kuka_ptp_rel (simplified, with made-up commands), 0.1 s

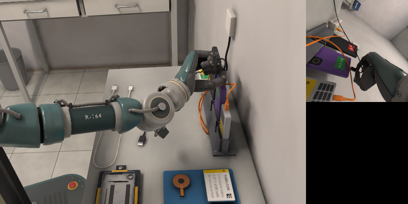R joints 0 54 -15 85 4 30 -31, 595 -355 177, 99 -15 -5, 16 96 21, 0, tips 16 40 107, 19 53 109, 7 44 67, -10 42 60, -22 40 54. Torso joints 837. Base. Camera 253 -896 597, 22 75 -63, 94 -33 -6

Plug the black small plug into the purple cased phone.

PTP_REL {A1 -0.10, A2 0.20, A3 0.15, A4 0.41, A5 0.06, A6 -0.31, A7 0.11}
SET_thumb({thumb_x 0.1, thumb_y 1.0, thumb_z -1.0})
SET_index({index_x 0.0, index_y -1.2, index_z -1.0})
SET_ring({ring_x -1.0, ring_y -0.1, ring_z -0.5})
